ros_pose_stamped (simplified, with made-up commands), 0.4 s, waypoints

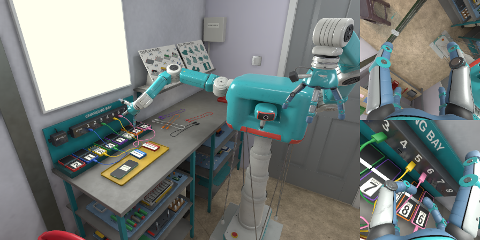R 366 -776 190, -1 -81 -59, -100 1 -1, 21, tips 0 -17 111, 96 0 108, 0 17 111, -92 0 112. L 538 218 488, 0 -1 -100, 0 -100 1, 126, tips 0 73 123, 73 0 123, 0 -73 123, -73 0 123. Base. Camera 1248 224 741, -75 -50 -42, -55 84 -2
right_pose: {position: {x: 0.3661, y: -0.7756, z: 0.1900}, orientation: {x: 0.625, y: -0.634, z: 0.322, w: 0.322}}
right_gripper: {position: 0.0213}
right_thumb: {thumb_x: 0.0000, thumb_y: -0.0174, thumb_z: 0.1112}
right_index: {index_x: 0.0959, index_y: 0.0000, index_z: 0.1084}
right_middle: {middle_x: 0.0000, middle_y: 0.0173, middle_z: 0.1109}
right_ring: {ring_x: -0.0922, ring_y: 0.0000, ring_z: 0.1121}
left_pose: {position: {x: 0.5382, y: 0.2183, z: 0.4878}, orientation: {x: 1.000, y: 0.001, z: 0.001, w: 0.003}}
left_gripper: {position: 0.1261}
left_thumb: {thumb_x: 0.0000, thumb_y: 0.0727, thumb_z: 0.1231}
left_index: {index_x: 0.0728, index_y: 0.0000, index_z: 0.1231}
left_middle: {middle_x: 0.0000, middle_y: -0.0727, middle_z: 0.1231}
left_ring: {ring_x: -0.0728, ring_y: 0.0000, ring_z: 0.1231}
base: {forward: 0.0000, left: 0.0000, turn_left: 0.000}

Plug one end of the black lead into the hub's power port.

right_pose: {position: {x: 0.3502, y: -0.6784, z: 0.1900}, orientation: {x: 0.632, y: -0.729, z: 0.174, w: 0.197}}
right_gripper: {position: 0.0215}
right_thumb: {thumb_x: 0.0000, thumb_y: -0.0178, thumb_z: 0.1110}
right_index: {index_x: 0.0960, index_y: 0.0000, index_z: 0.1083}
right_middle: {middle_x: 0.0000, middle_y: 0.0170, middle_z: 0.1109}
right_ring: {ring_x: -0.0955, ring_y: 0.0000, ring_z: 0.1089}
left_pose: {position: {x: 0.5370, y: 0.2176, z: 0.4877}, orientation: {x: 1.000, y: 0.000, z: 0.001, w: 0.001}}
left_middle: {middle_x: 0.0000, middle_y: -0.0728, middle_z: 0.1231}
base: {forward: -0.0004, left: 0.0000, turn_left: 0.001}
